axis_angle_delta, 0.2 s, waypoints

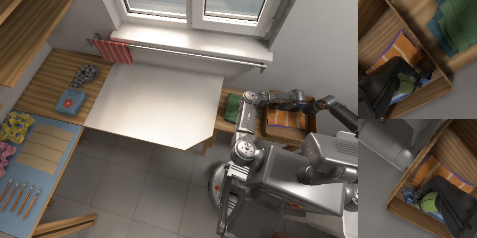R 623 -143 766, 78 13 -62, -61 -9 -79, 0, tips 14 40 125, 22 52 126, 4 51 126, -12 47 122, -28 49 109. L 590 40 768, 77 13 -62, 62 10 78, 0, tips 12 -39 125, 19 -51 126, 3 -52 127, -13 -47 122, -28 -49 110. Base. Camera -202 363 1887, 33 22 -92, 41 -91 -7

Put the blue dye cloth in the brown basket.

right position: -1.5 -0.2 -0.4; rotation: -0.08 0.99 0.11 0.3; thumb: 0.4 3.0 -1.3; index: -0.3 -1.6 -0.7; middle: 0.1 -0.8 -0.4; ring: 0.0 0.0 0.0; little: 0.0 0.1 0.0
left position: -1.5 -0.2 -0.4; rotation: 0.04 -1.00 0.07 0.9; thumb: 0.6 -2.9 -1.3; index: 0.0 1.7 -0.8; middle: 0.1 0.9 -0.5; ring: 0.0 -0.1 0.0; little: 0.0 0.0 0.0
base: 0.0 0.0 0.0
